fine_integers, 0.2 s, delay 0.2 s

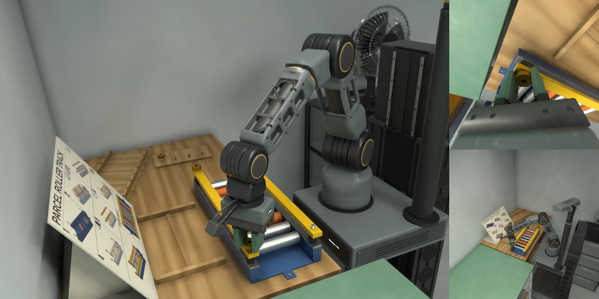R 453 203 99, -1 0 -100, 65 -76 0, 27. Base. Camera 691 813 616, -28 -86 -42, -94 34 -8
45317,20335,9909,-29472,-10860,80,2684,0,0,0

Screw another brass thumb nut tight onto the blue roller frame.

45328,20336,9912,-29470,-10882,83,4184,-1,0,0
